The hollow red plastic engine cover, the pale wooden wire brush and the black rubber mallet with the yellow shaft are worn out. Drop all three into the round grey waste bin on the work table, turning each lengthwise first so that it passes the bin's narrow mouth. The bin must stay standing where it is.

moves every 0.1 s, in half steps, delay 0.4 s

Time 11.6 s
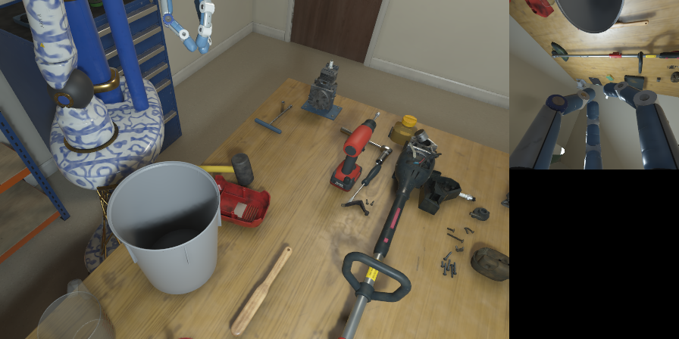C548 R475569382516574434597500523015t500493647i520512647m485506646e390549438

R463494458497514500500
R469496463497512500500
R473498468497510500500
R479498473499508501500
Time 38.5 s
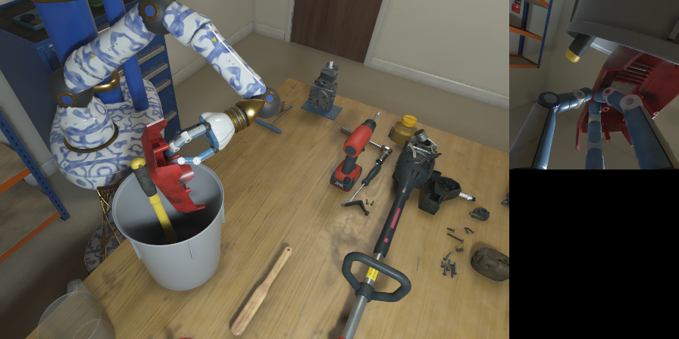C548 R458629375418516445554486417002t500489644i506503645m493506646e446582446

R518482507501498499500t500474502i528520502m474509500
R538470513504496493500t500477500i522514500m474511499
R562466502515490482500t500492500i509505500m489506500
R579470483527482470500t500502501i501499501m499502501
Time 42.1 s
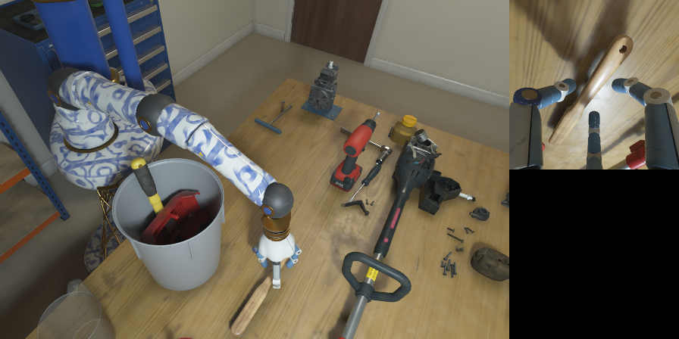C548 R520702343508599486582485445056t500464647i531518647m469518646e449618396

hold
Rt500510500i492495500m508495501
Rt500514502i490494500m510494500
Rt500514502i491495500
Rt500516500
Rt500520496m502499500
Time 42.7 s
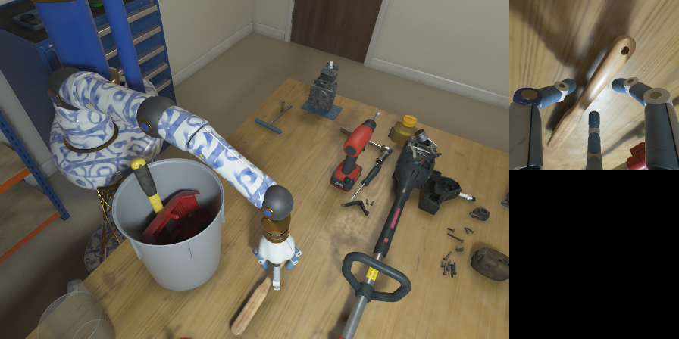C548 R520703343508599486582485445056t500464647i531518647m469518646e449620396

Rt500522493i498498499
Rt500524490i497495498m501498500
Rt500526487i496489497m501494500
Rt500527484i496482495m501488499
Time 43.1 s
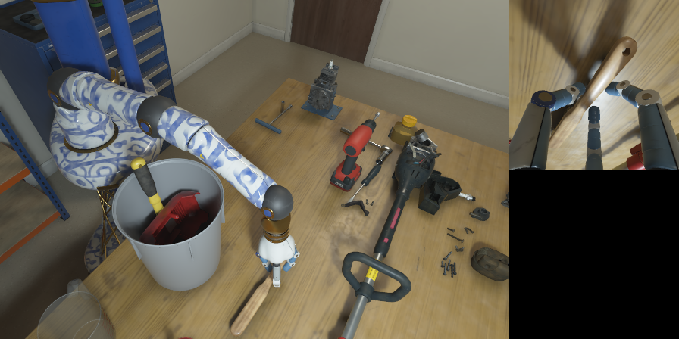C548 R520703343508599486582485445033t500479649i522514647m478513646e449620396

Rt500528481i492478493m501482497
Rt500529479i489477492m504480496
hold
R500496500
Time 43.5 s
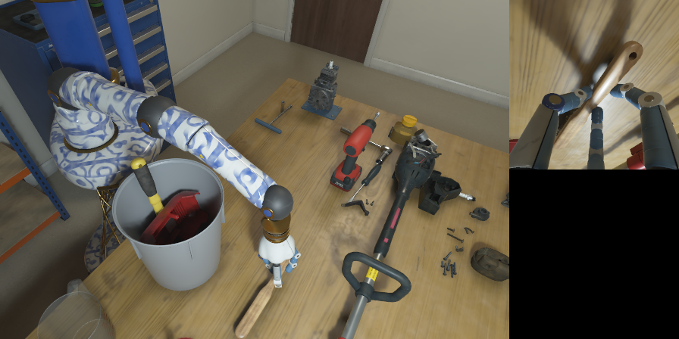C548 R520703343508599486582485445030t500489648i523520648m479519647e449620396

R499478499
R497458500501502499500
R494434500503502497500
R496414499506502494500
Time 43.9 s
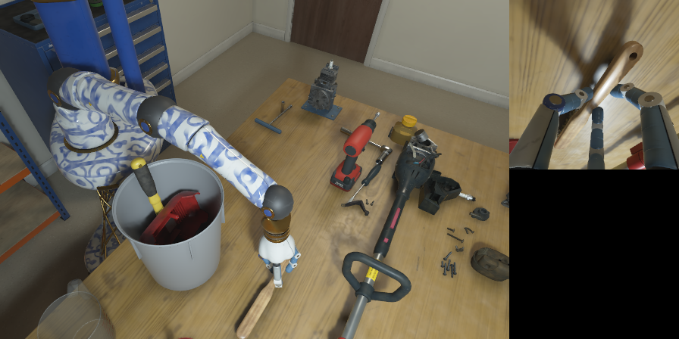C548 R520703343508599485582485445030t500490647i522520648m479519647e449620396

R491400497510504493500
R487394496513506490500
R484392496514506489500
R480392494515506487500
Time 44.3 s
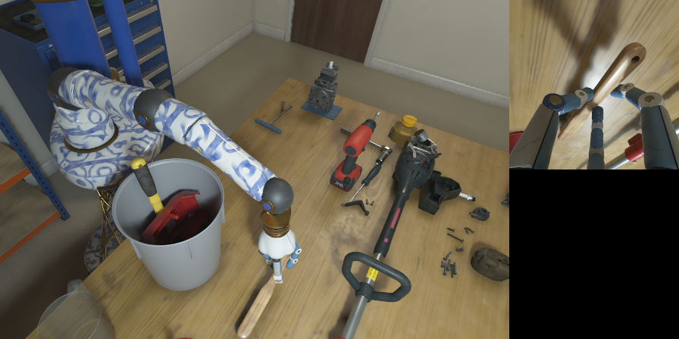C548 R520695343509599486582485444029t500491647i522520647m479519648e448614396

R479392496518508484500
R476394496520508483500
R475394494521508481500
R473394496521510481500
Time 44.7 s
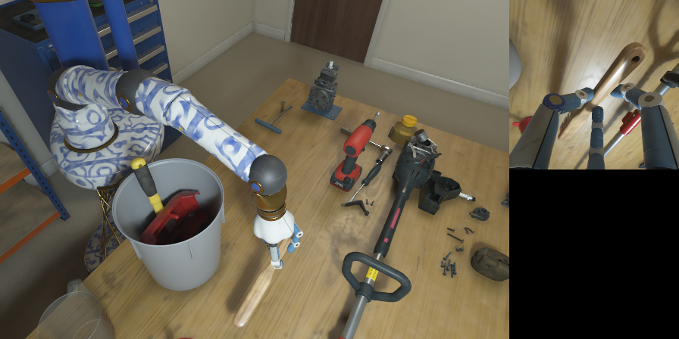C548 R518673342517598494578483440029t500491646i522520647m479519648e442601394

R470394496523510480500
R467396496523508480500
R465398496523508480500
R462400499524508479500
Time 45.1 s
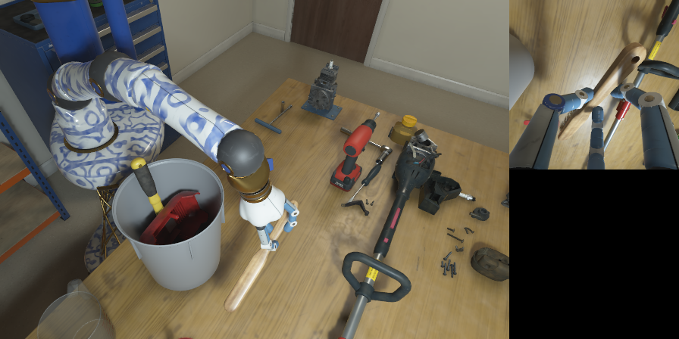C548 R513650342529595506572482433029t500491646i522520647m479519648e433590391

R458402500525506477500
R453406502527506476500
R452416503530506476500
R448426507530506476500
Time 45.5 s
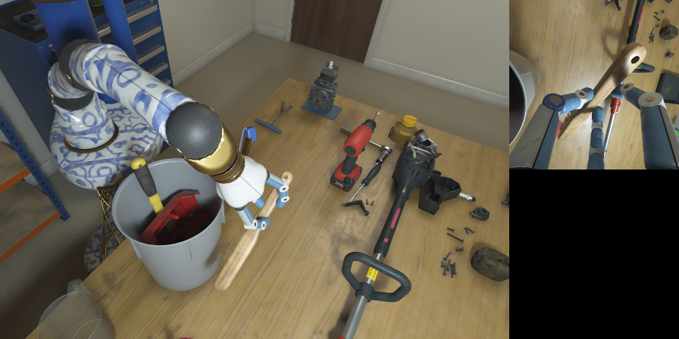C548 R507627341544588518565483426029t500491646i522520647m479519648e423583388

R446438509530504476500e442466505
R443448512528502474500
R444460514528500474500
R442468516528500474500
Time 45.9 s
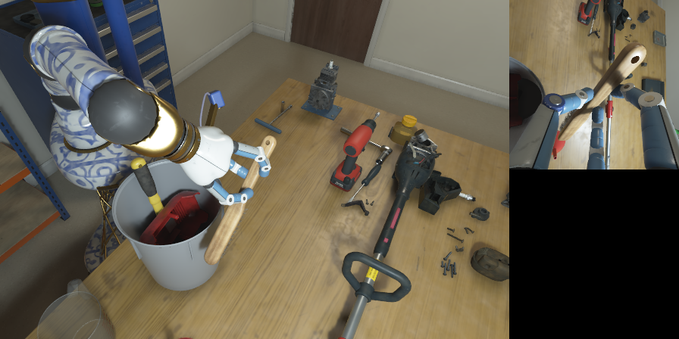C548 R499609342558576529559486420029t500491646i522520647m479519648e411576386

R446478517527500476500
R449486517522498477500
R456492516520498480500
R462496513517498483500
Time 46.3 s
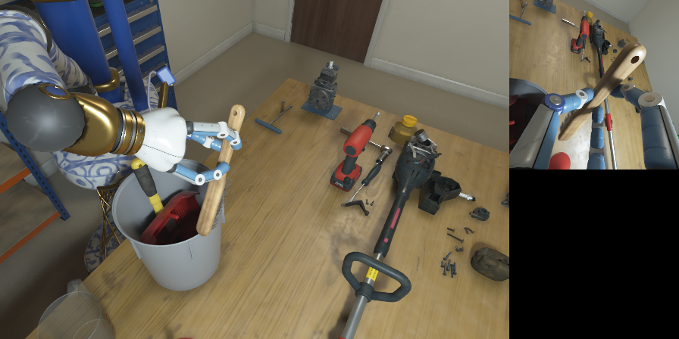C548 R489596345571557541554492416029t500491646i522520647m479519648e398569387

R472500511513498487500
R480500509507498490500
hold
R497500500501498499500
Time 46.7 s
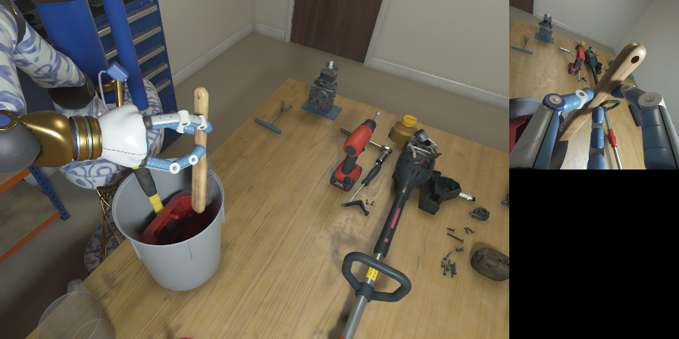C548 R477591350580533550553498415029t500491646i522520647m479519648e388564390

hold
hold
R494522500499500507500
R490548499497502514500
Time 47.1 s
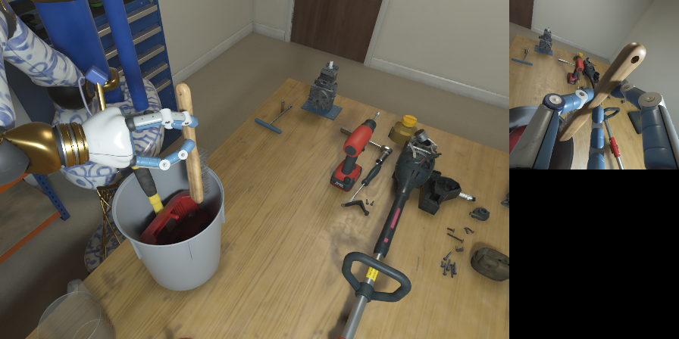C548 R472591352582524552554499416029t500491646i522520647m479519648e385563391

R490572496499502516500
R491586497499502513500
R494592497500502508500
R496588499499500507500
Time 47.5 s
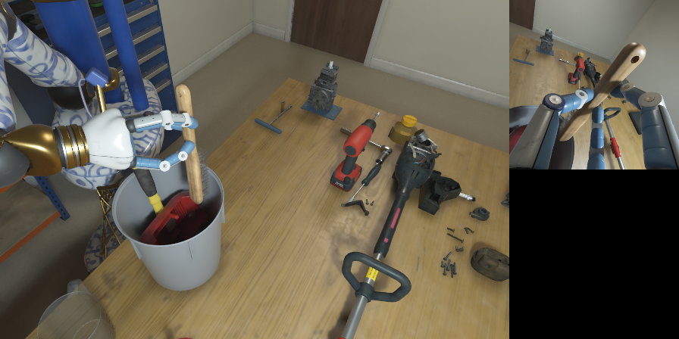C548 R472593352581526553554500416029t500491646i522520647m479519648e385564390

R499580499499500504500
R500570500
R499556501
R497546500
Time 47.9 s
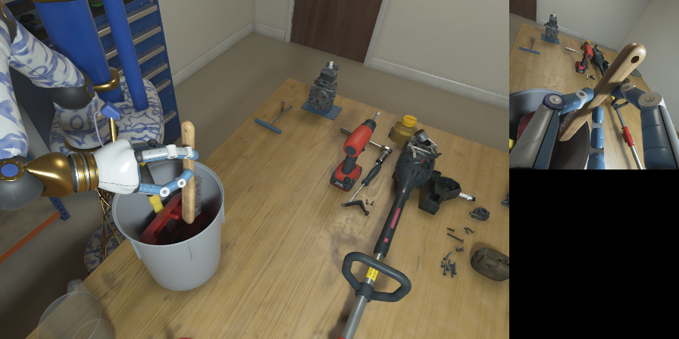C548 R470610351579533551553504415029t500491646i522520647m479519648e385566388

R499534499
R500524500
R501512501
hold
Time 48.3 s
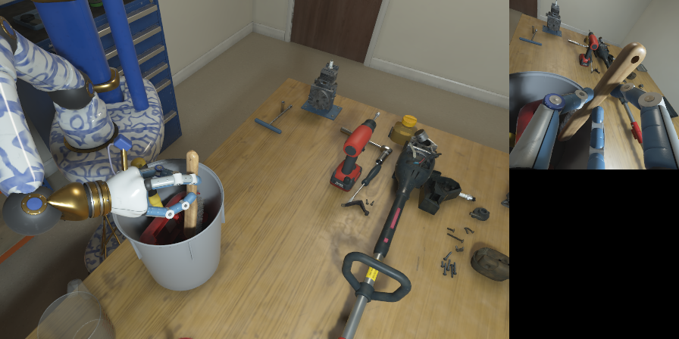C548 R470626351579534551553505415029t500491646i522520647m479519648e386570383

hold
hold
hold
Rt500505498i498495500m500496499
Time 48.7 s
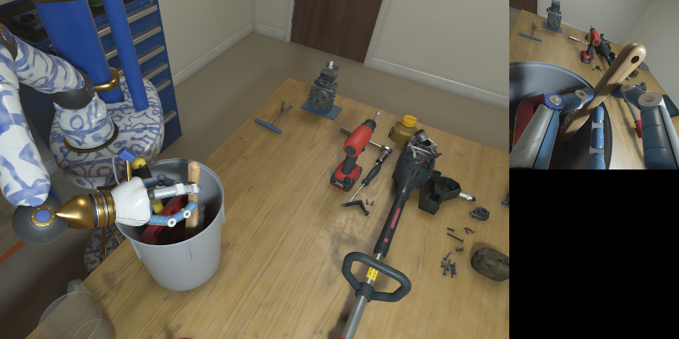C548 R470632351579534551553505415029t500491646i522520647m479519648e386571381

R500496500t500502499i500498500m500498500
Rt500500499i500500499m499500500
R499496501t500500499i501500499m499501500
R497496500t500499499i502500500m498501500
R499496499t500499500i503501500m497501500
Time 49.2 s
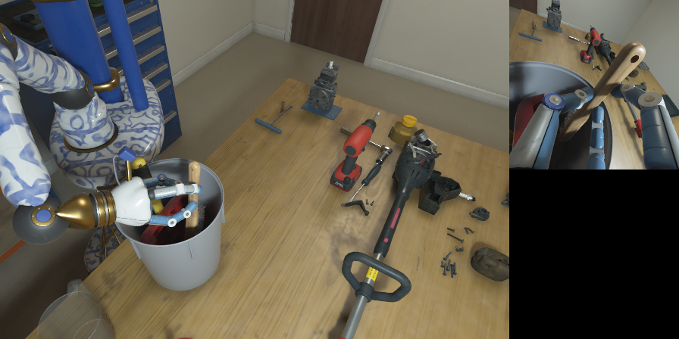C548 R470632351579535551553505415030t500490647i523521648m479519648e386571381

R500496500t500493500i506501500m495501500
R500494500t500482500i510501499m491501499
R493476496t500478500i513502500m488502499
R486452492t500478500i515504500m485504499
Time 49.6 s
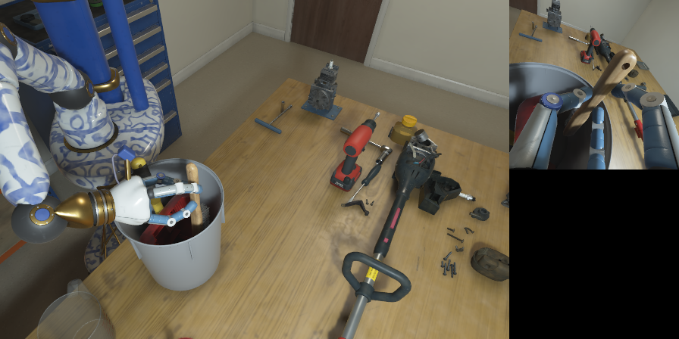C548 R470631351579535551553505415034t500488646i524522647m478520648e386571382

R482430490t500484500i512504500
R483416489i506501499m494501499
R484408490i501499500m500499500
R484406490i498498500m502498500
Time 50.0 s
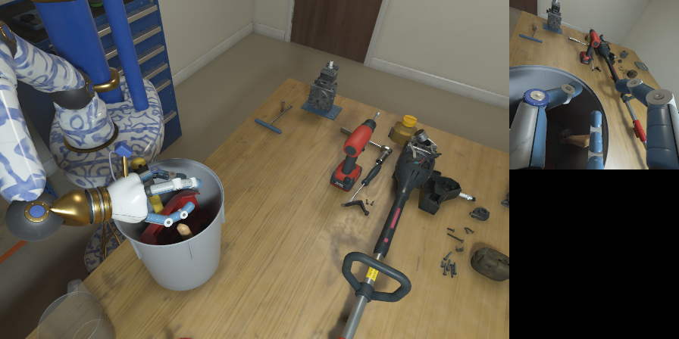C548 R469627350579535551553505415058t500469647i535523647m468521647e386570383

R487416493i497498500m503498500
R489428494i496498500
R493442496i496497500
R496456496i497498500
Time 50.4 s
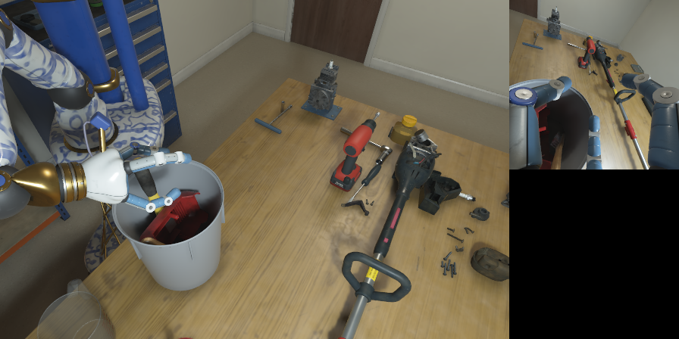C548 R465609348579535551553505415076t500457647i543525647m460523647e384566387

R499476499
R500492500500500500500
hold
hold
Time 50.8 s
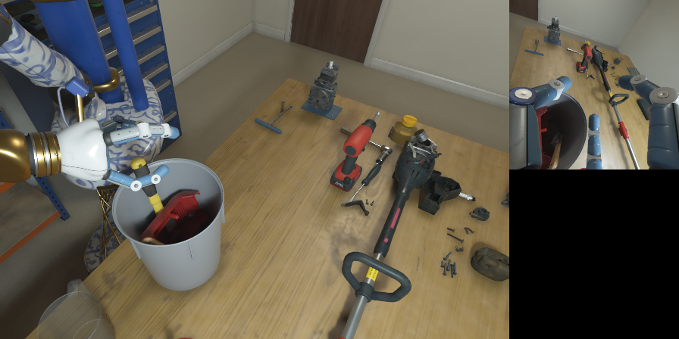C548 R463594347579535551553505415071t500457647i539522647m462522647e383564390

hold
hold
hold
hold
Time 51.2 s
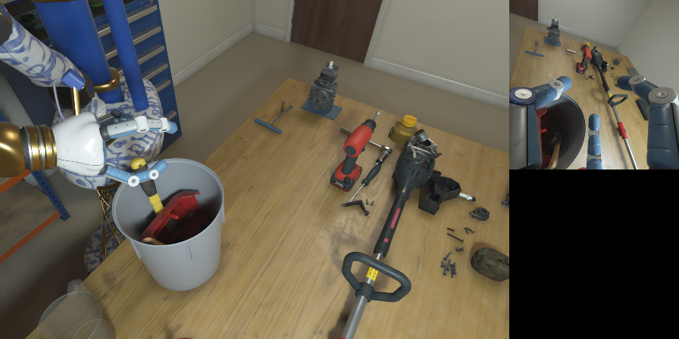C548 R463592347579535551553505415071t500457647i538522647m462522647e383564390

hold
hold
hold
hold
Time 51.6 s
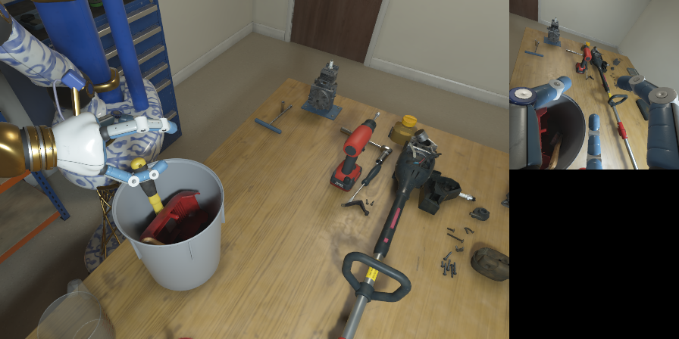C548 R463592347579535551553505415071t500457647i538522647m462522647e383564390

hold
hold
hold
hold
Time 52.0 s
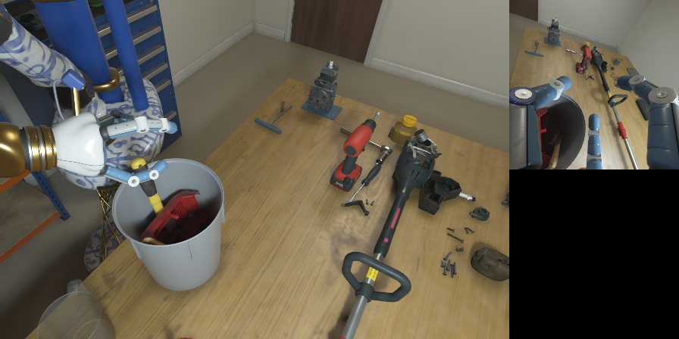C548 R463593347579535551553505415071t500457647i538522647m462522647e383564390

done
